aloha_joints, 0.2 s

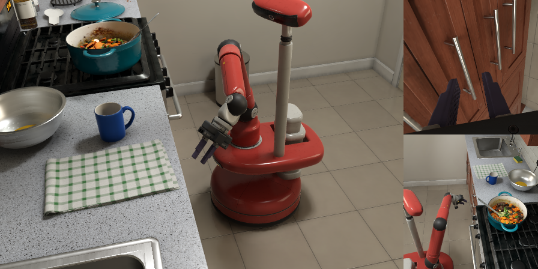R joints -36 18 43 90 -60 56 3, 374 512 727, 67 30 -68, -71 0 -70, 30. Torso joints 135. Camera 564 1701 1645, -14 -81 -56, -98 20 -5
[-0.627, 0.308, 0.753, 1.577, -1.041, 0.985, 0.054, 0.28, 0.135]

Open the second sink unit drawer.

[-0.684, 0.424, 0.727, 1.456, -1.106, 1.012, 0.047, 0.28, 0.135]
